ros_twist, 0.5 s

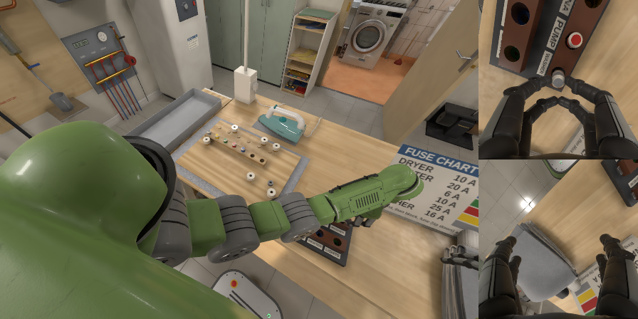R 469 -414 204, 0 1 -100, 58 81 1, 126, tips 18 -74 147, 18 74 147, -18 74 147, -18 -74 147. L 547 -138 83, -2 1 -100, 86 51 -1, 17, tips 18 16 147, 18 -17 147, -18 -7 143, -18 7 143. Base. Head 37 53. Camera 94 42 767, 48 37 -80, 60 -80 0

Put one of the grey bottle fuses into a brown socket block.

right_twist: {linear: {x: 0.000, y: 0.000, z: 0.000}, angular: {x: 0.00, y: 0.00, z: 0.00}}
right_gripper: {position: 0.126}
right_thumb: {thumb_x: 0.000, thumb_y: 0.000, thumb_z: 0.000}
right_index: {index_x: 0.000, index_y: 0.000, index_z: 0.000}
right_middle: {middle_x: 0.000, middle_y: 0.000, middle_z: 0.000}
right_ring: {ring_x: 0.000, ring_y: 0.000, ring_z: 0.000}
left_twist: {linear: {x: 0.000, y: -0.001, z: -0.040}, angular: {x: 0.00, y: 0.00, z: 0.00}}
left_gripper: {position: 0.002}
left_thumb: {thumb_x: 0.000, thumb_y: 0.000, thumb_z: 0.000}
left_index: {index_x: 0.000, index_y: 0.000, index_z: 0.000}
left_middle: {middle_x: 0.000, middle_y: 0.000, middle_z: 0.000}
left_ring: {ring_x: 0.000, ring_y: 0.000, ring_z: 0.000}
cmd_vel: {linear: {x: 0.000, y: 0.000}, angular: {z: 0.000}}
head: {pan: 0.00, tilt: 0.00}
